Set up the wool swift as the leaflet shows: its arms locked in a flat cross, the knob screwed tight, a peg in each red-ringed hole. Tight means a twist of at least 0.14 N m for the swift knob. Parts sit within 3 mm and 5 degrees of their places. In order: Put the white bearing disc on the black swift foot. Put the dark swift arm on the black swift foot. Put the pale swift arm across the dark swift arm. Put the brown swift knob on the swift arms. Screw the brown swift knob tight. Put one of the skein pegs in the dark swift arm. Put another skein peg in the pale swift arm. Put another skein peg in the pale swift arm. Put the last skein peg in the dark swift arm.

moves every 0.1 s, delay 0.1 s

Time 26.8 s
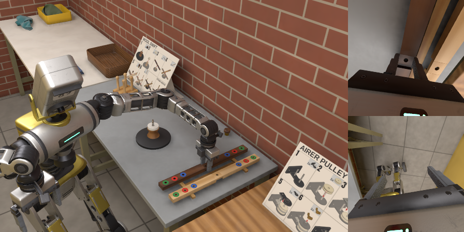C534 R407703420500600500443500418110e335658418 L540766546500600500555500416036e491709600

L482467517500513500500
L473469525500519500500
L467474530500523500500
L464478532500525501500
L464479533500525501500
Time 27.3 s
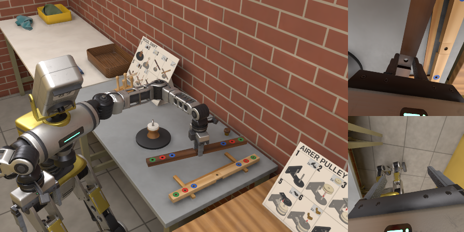C534 R407703420500600500443500418110e335658418 L527751558501600500525500403036e480702616

L464479533500526501500
L464478533500526501500
L463479533500525501500
L463480533500525500500e456491525
L463482533500526500500e453494522
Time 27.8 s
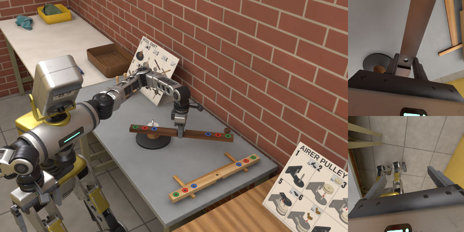C534 R407703420500600500443500418110e335658418 L507740576500600500476500403036e458695632

L463486534500527501500
L462493535501527501500
L461499535500527500500
L463505533500525501500e441503507
L467509530500523501500e449508501
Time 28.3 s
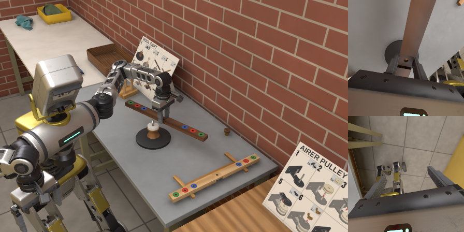C534 R407703420500600500443500418110e335658418 L486736595501600499431500427036e427693640

L476509522501517501500
L484506515501511500500
L493503507
L498501502500501500500
hold
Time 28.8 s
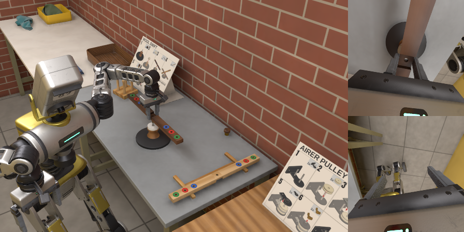C534 R407703420500600500443500418110e335658418 L477739603500600500416500445036e415696639

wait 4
L500500500
L500503500
L501505500
L501505499
L500505499
